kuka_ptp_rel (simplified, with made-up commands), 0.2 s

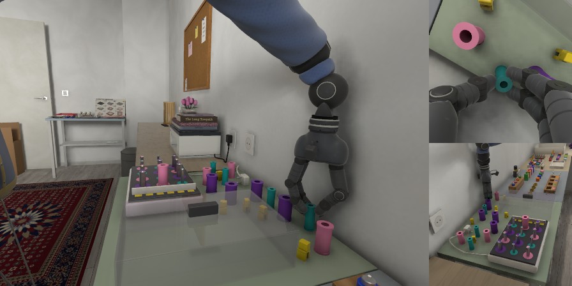R joints 118 28 -134 72 -69 32 11, 945 -351 65, 0 1 -100, -49 87 1, 11, tips 0 -16 176, 15 17 178, -15 18 177. Torso joints 503. Base. Camera 556 -750 301, 32 93 -18, 95 -32 4

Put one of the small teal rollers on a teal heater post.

PTP_REL {A1 1.29, A2 -0.23, A3 0.14, A4 -0.30, A5 -1.42, A6 0.96, A7 -0.75}
GRIP(0.0)
SET_index({index_x 0.0, index_y -1.5, index_z -0.3})
SET_middle({middle_x 0.0, middle_y -1.4, middle_z -0.4})
